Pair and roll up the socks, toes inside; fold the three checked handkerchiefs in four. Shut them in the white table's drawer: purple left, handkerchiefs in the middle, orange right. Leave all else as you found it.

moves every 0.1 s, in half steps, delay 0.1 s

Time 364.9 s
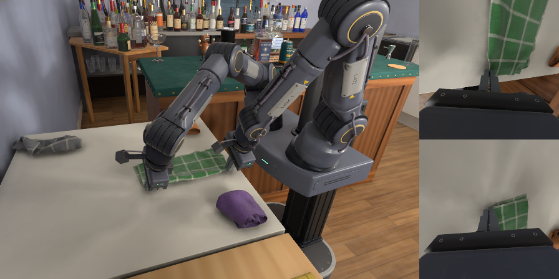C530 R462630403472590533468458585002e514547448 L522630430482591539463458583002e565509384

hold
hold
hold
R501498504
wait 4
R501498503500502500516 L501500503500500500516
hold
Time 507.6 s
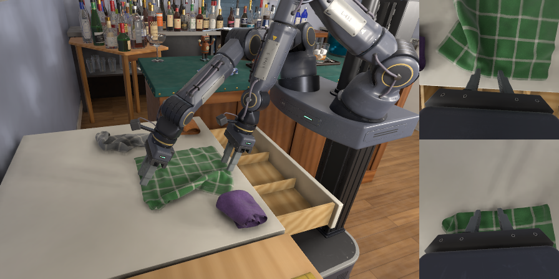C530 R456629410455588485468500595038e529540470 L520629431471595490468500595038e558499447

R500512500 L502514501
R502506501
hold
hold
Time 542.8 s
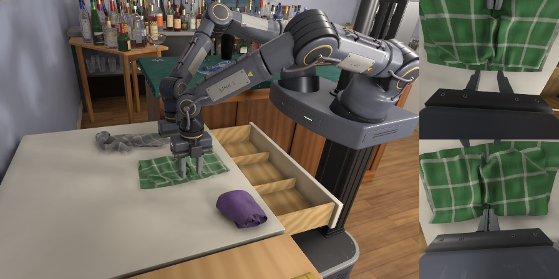C530 R479631446506599484408500462002e508527510 L492627415500600500593500537037e556524402

L501506498505498504500
L499512497509496505500
L499510497507498503500
hold
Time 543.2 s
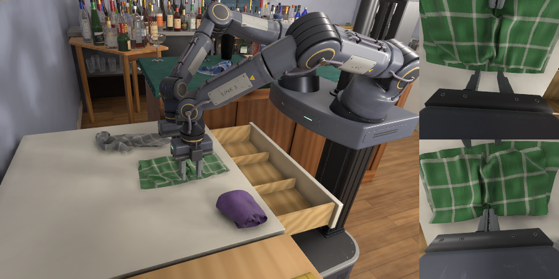C530 R479631446506599484408500462002e508527510 L492628415498600504592500539037e556525400

L502498501
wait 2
L502500501
L502504501
L502508501
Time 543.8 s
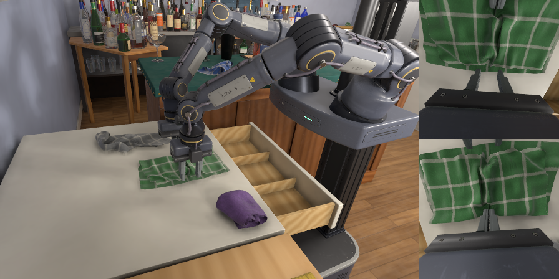C530 R479631446506599484408500462002e508527510 L491629415498600505592500538037e556526399

L502510501
L502508501
L502508501
L502508501
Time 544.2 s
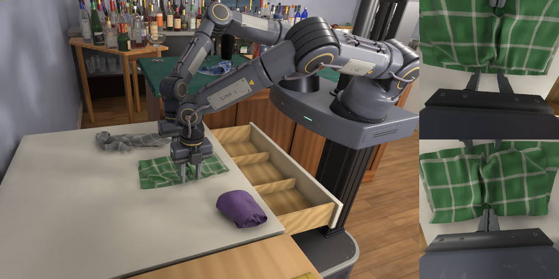C530 R479631446506599484408500462002e508527510 L491631415498600505592500538037e556527400

hold
L503502499
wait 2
L502502501500500500494
hold
L502502501500500500494
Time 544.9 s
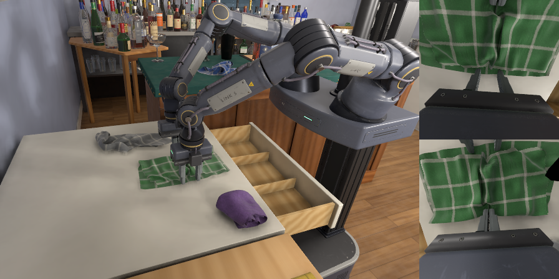C530 R479631446506599484408500462002e508527510 L491632415498600505592500538037e556528400

hold
hold
hold
L504502501500500500494
hold
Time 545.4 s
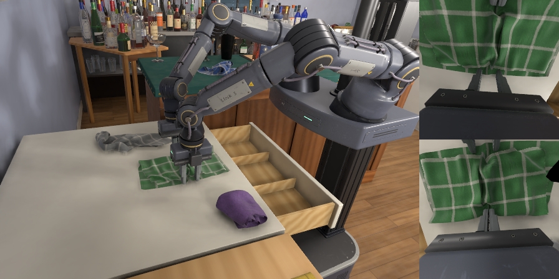C530 R479631446506599484408500462002e508527510 L491632415498600505592500538026e556528400

hold
hold
L502502501500500500494
hold
hold
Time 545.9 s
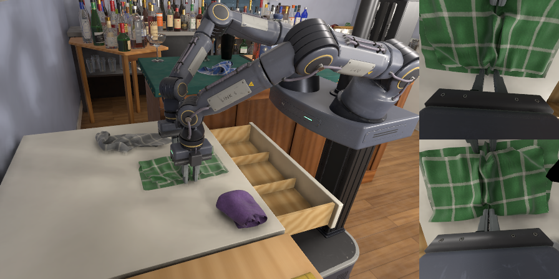C530 R479631446506599484408500462002e508527510 L491632415498600505592500538020e556528400

hold
L504502501500500500496
hold
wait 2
L501502503500500500494
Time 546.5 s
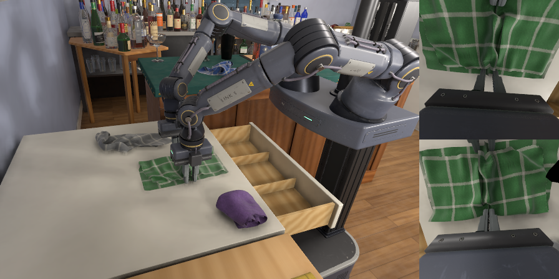C530 R479631446506599484408500462002e508527510 L491632415498600505592500538016e556528400

hold
hold
hold
L504502501500500500497
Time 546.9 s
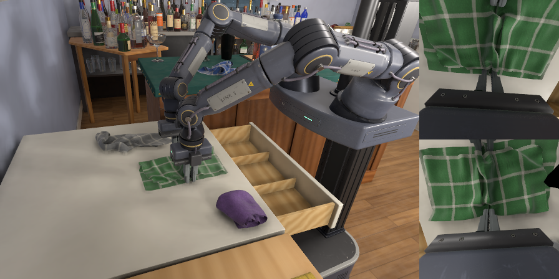C530 R479631446506599484408500462002e508527510 L491632415498600504592500538010e556528400

hold
L504502501500500500504
hold
L504502501500500500495
hold
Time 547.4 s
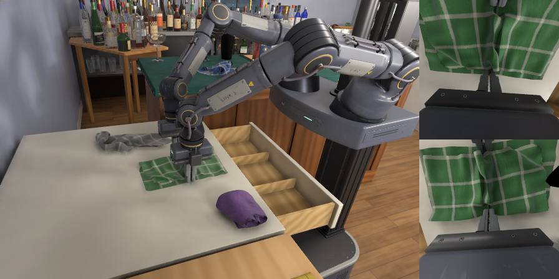C530 R479631446506599484408500462002e508527510 L491632415498600504592501539006e556528400

hold
hold
hold
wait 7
R502494501 L504496501
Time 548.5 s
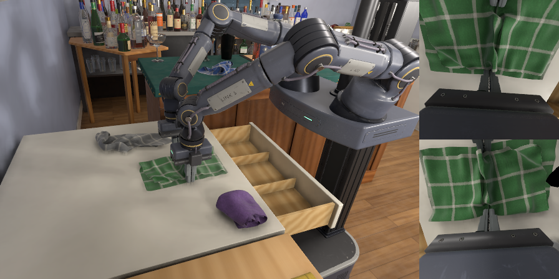C530 R479631446506599484408500462002e508527510 L491632415497600504592501539002e556528400

R502490501 L504490501
R502484501 L502482501
R502482501 L504476501
R501480503 L504474501
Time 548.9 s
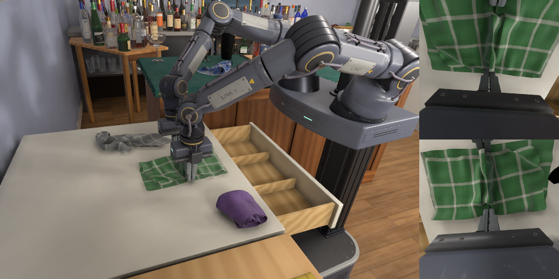C530 R479629446506599484408500462002e509526510 L491630415498600504592500539002e556526400

R501476503 L504472501
R502472501 L504470501
R504468501 L504466501
R506466502 L504464501
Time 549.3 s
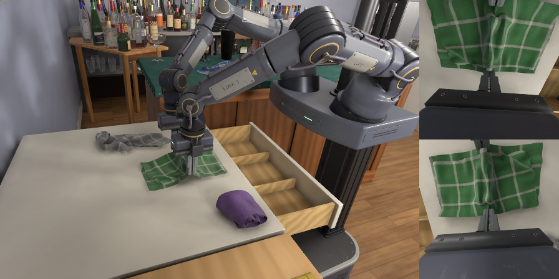C530 R479623446506599484408500462002e509521512 L492623415498600504592500539002e558521399

R503466503 L504462501
R503464503 L504464501
R506464502 L504466501
R506472502 L504472501
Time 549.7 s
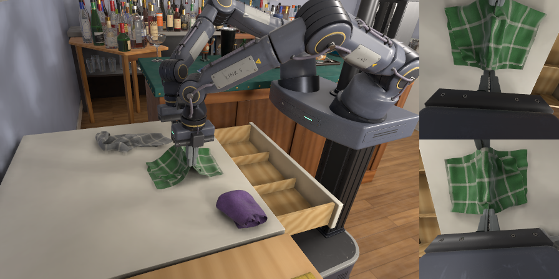C530 R480615446506599484408500461002e511516513 L492615416498600504592500538002e560516399

R504480501 L504480501
R502488501 L504490501
hold
hold
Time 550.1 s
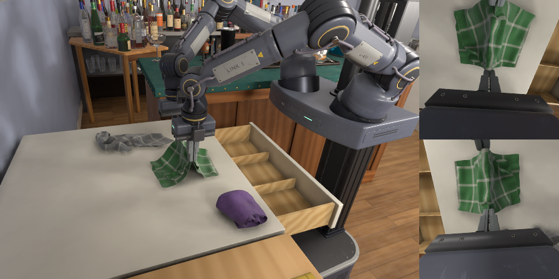C530 R480613446506599484408500462002e511515514 L493613416498600504592500538002e560514399

hold
R502488501 L502486501
R504474501 L502474501
R504460501 L504460501
R506452502 L506452502
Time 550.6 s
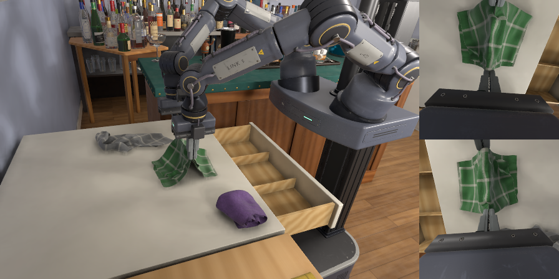C530 R480609446506599484408500462002e512512515 L493609416498600504592500539002e562511399

R507448503502498501500 L509448505
R511450506 L511450506
R517452511502500501500 L516450508
R525456514503502499500 L525456514501502498500e520474493
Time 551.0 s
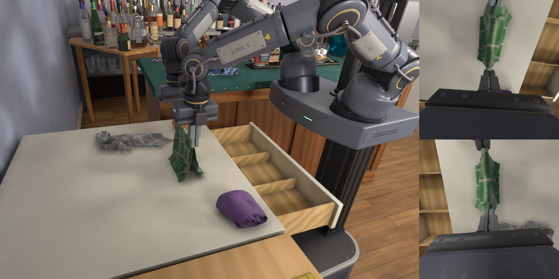C530 R481599447506599485408500461002e515505517 L494599417498600504592501539002e565504399

R536464518503502499500 L535464520
R546474524502502501500e516466525 L545474522500502500500
R553482529502502501500e519466529 L550482526500502500500
R555488530502502501500e520468525 L551488528500502500500
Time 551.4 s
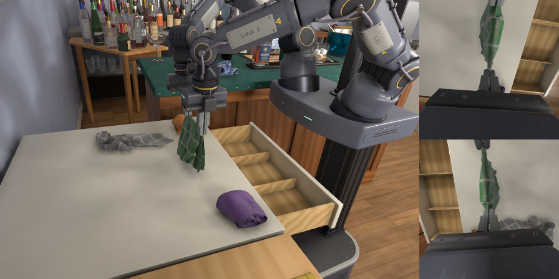C530 R489592451505599486407500462002e519496522 L502592421498600504593500537002e571497398

R555494530502502501500e520470520 L551494528500502500500
R553498529502502501500 L549498527500502500500
R553500529502502501500 L551500528
R553500529502502501500 L553500529501502498500
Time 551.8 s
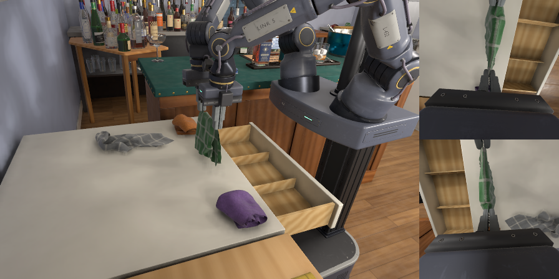C530 R499591457505599487407500464002e523491526 L511591426498600504593501536002e575492398

R553500529504502500500 L552500526
R553500529 L551500528500502500500
R554502527502500501500 L554502527
R554504527502500501500 L554504527500502500500
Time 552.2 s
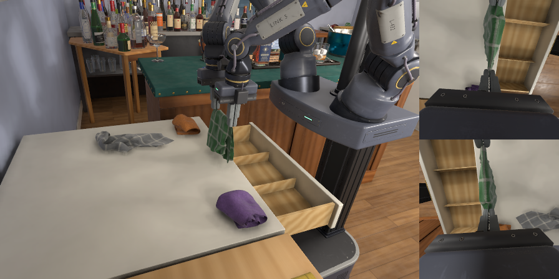C530 R512591464504599490406500465002e529484529 L524591433498600504594500535002e581486400

R551512524 L552512522
R547522518 L547522518
R538532512 L536532514
R529542509 L526540510
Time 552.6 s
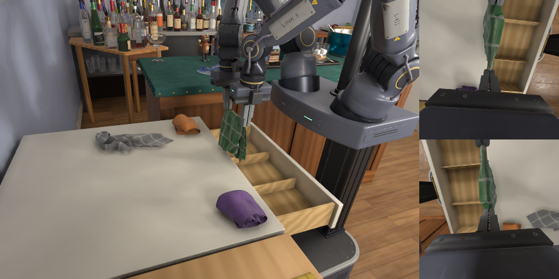C530 R522595468504599490406500465002e531482528 L534595437498600504594500534002e582484401

R515546506 L516546504
R504548501 L506548500
R500550500 L502550501
R500548500 L500550500
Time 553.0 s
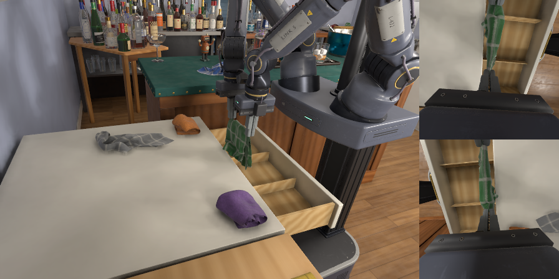C530 R525606469504599490406501465002e527487523 L536605438499600505594500534002e576488403

R502546501 L502548501
R502548501 L502546501
R502538501 L502538501
R502524501 L502524501
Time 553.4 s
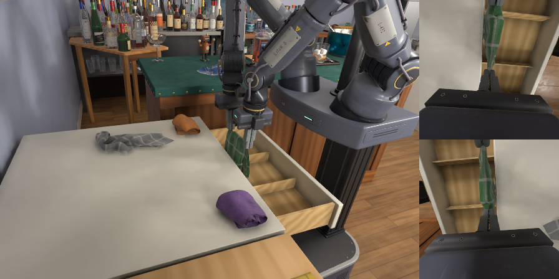C530 R525616469504599490406501465002e523492516 L536616438498600505594500534002e570494405

R502510501 L502512501
hold
R502500501 L502498501
hold
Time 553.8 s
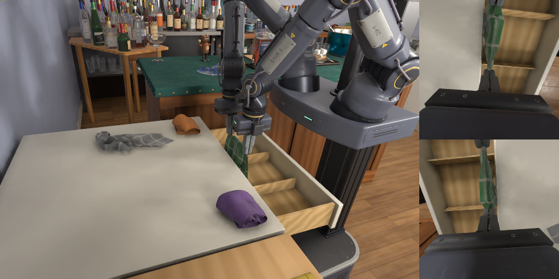C530 R525618469504599490406500465002e523493515 L536619438498600504594500534002e569495405

hold
hold
hold
R502498501
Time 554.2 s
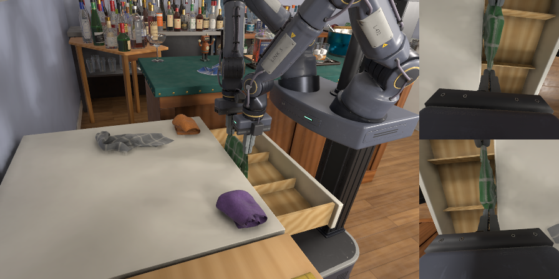C530 R525619469504599490406500465002e523493515 L536618438498600505594500534002e569495405

hold
hold
hold
hold
hold
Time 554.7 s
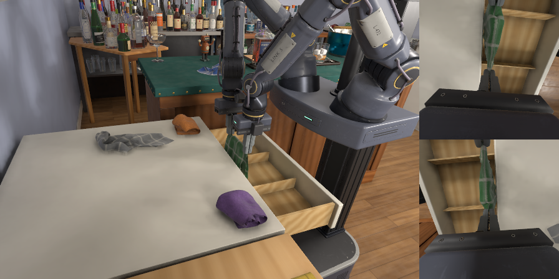C530 R525619469504599490406500465002e523493515 L536618438498600505594500534002e569495405

hold
hold
Le500512483
Le502516471
Le502518471
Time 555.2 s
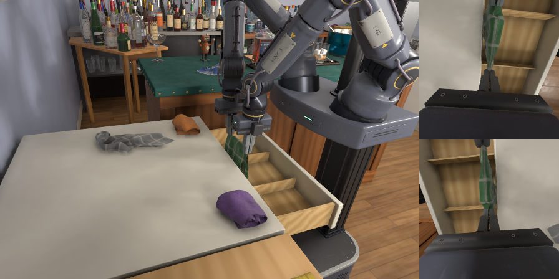C530 R525619469504599490406500465002e523493515 L536618438498600505594500534002e569495404

R500504500e494508500 L501506498
R498512499e491514496 L499514497
R497522497e490520488 L497522497
R497530497499502502500e489524479 L497528497
